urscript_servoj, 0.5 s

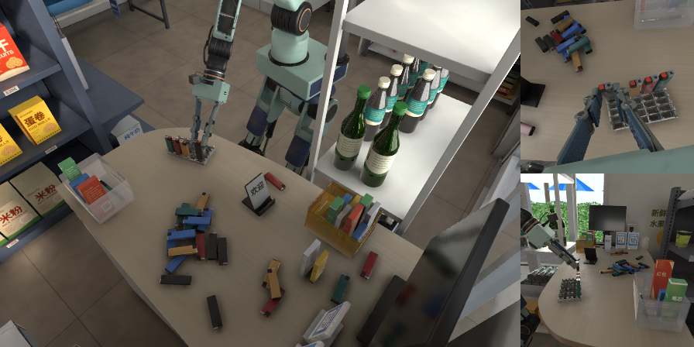R joints -12 22 -15 143 -46 -33 24, 492 73 99, 61 30 -74, 43 -90 -1, 22. Torso joints 383. Base. Camera 874 769 866, -43 -47 -77, -74 67 0
servoj([-0.2120, 0.3777, -0.2627, 2.4911, -0.7958, -0.5703, 0.4154])
rq_move(214)
set_torso([0.383])
set_base([0.000, 0.000, 0.0000])

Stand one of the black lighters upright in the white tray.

servoj([-0.2296, 0.3917, -0.2723, 2.4982, -0.7456, -0.5856, 0.3783])
rq_move(230)
